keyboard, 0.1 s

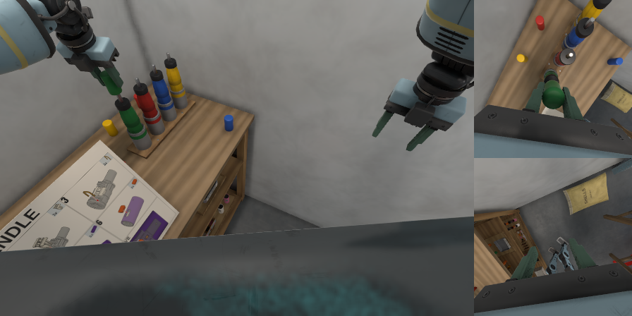R 352 385 336, 0 100 0, 83 0 -56, 62. L -341 376 529, 3 98 20, 99 0 -14, 34. Base. Head -4 54. Camera 657, 0 81 59, 100 0 0

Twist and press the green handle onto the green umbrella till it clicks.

L> f4 w1 x34
